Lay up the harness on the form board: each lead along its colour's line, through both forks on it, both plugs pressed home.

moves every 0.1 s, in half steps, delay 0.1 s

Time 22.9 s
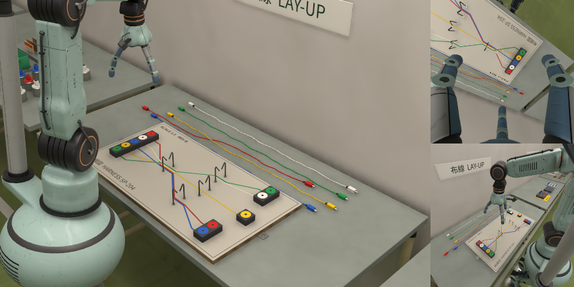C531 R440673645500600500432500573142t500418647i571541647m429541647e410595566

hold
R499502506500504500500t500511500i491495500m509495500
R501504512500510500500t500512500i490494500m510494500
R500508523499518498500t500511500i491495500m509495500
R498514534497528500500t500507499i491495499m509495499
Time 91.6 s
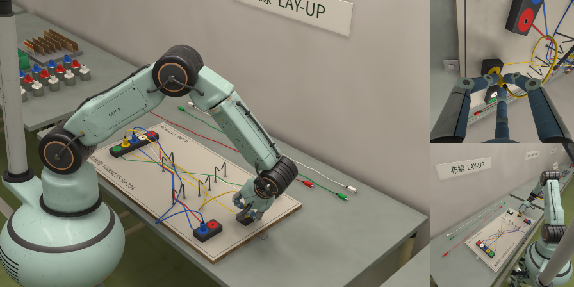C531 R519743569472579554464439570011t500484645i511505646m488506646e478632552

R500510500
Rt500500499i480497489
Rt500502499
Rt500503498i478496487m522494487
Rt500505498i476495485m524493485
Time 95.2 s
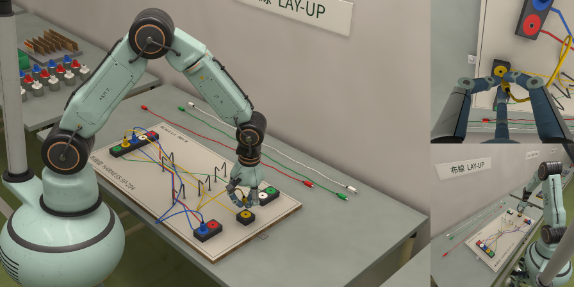C531 R519740570497600506454494589012t500489642i514503645m485507646e461615569

hold
hold
hold
hold
hold
Rt500496505i496503502m503499501
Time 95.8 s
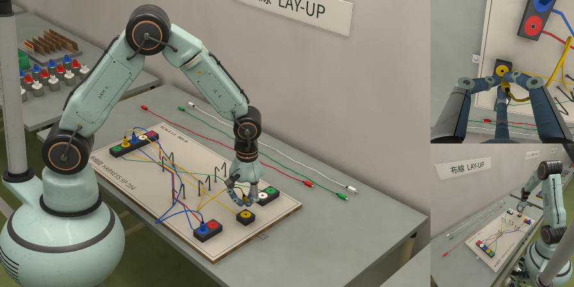C531 R519740570500600500454500589012t500489642i514503645m485507646e460614571

hold
Rt500498504i496502501m504499501
Rt500501500i498501499m502500499
Rt500503499i494498497m506498497
Rt500506497i489495494m510495494
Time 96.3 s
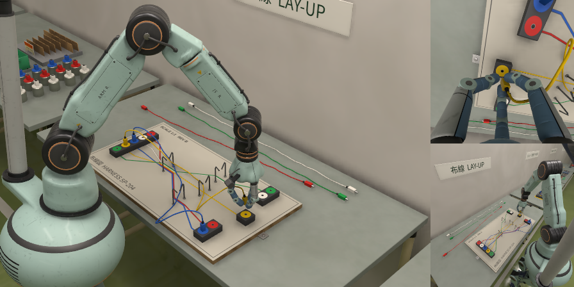C531 R519740570500600500454500589012t500486646i512506647m486507647e460614571

Rt500509495i485493491m515492491
Rt500507496
hold
Rt500504498m515496493
R497502500
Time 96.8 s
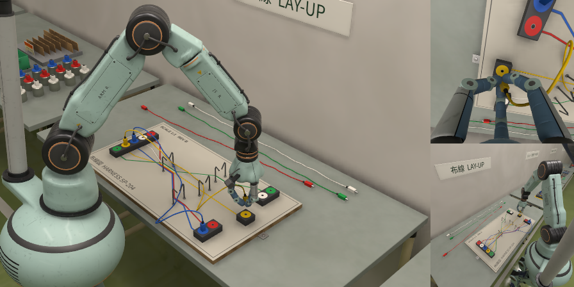C531 R519740570500600500454500589006t500491644i510503645m487504646e460614571

R497506500499500498500
R499510498
R499514498
R499518498
R500520500m515497493
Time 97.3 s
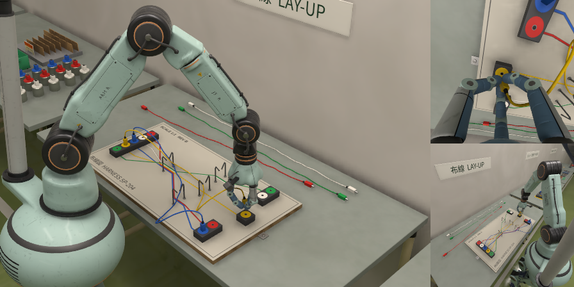C531 R519742569500600500454500589006t500491644i510503645m487504646e461615571

R501518502
R500516500
R500512500
hold
Rm515497492
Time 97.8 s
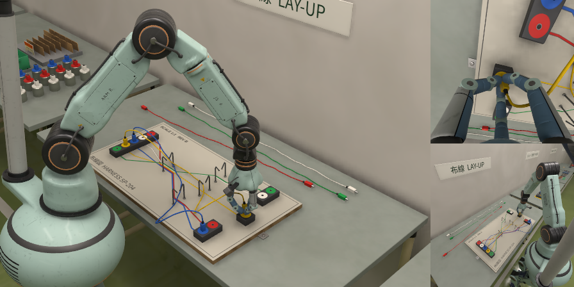C531 R519746570500600500454500589006t500491644i510503645m487504646e464617571

Ri487496493
hold
R500500500t500502499i492498497m509498497
Rt500501500i499500500m501500500
Rt500498500i502501500m498501500
R500500500t500496500i503502500m497502500
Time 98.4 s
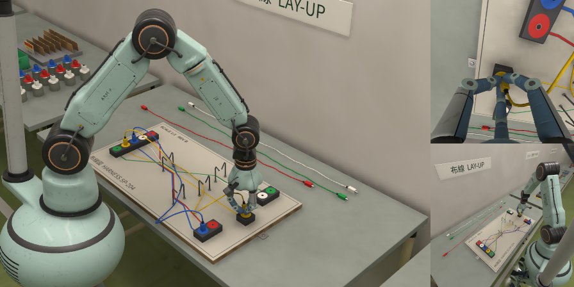C531 R519746570500600500454500589008t500491644i511503646m486505646e463617571

Rt500492501i506504500m495503500
Rt500492501i507506500m496505500
Rt500494502i505505501m498504500
Rt500496501
Rt500498501
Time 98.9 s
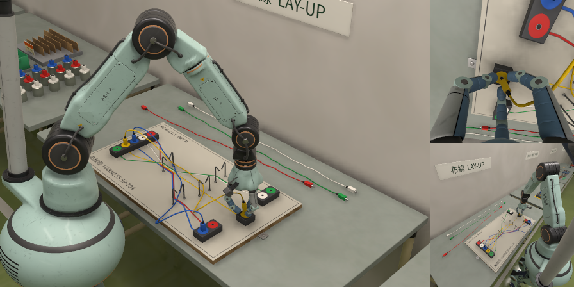C531 R519746570500600500454500589023t500482646i518509646m482510646e463617571

Ri500501500
hold
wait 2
R500498500
R500494500t500499500
R500488500
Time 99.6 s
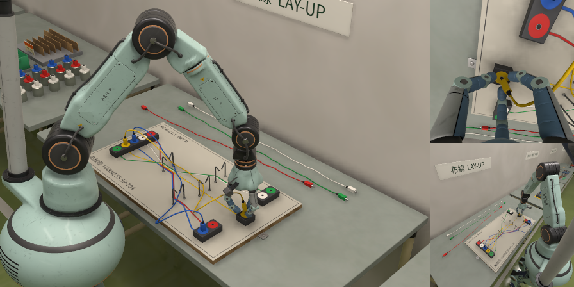C531 R519746570500600500454500589025t500480646i518510646m482510646e463617571

R500482500
R500478500
R500480500
R500486500
R500492500
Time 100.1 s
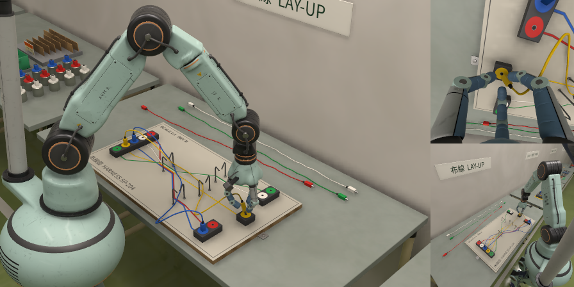C531 R519741570501600500454500589026t500479646i518510646m482510646e460615571

hold
hold
hold
hold
hold
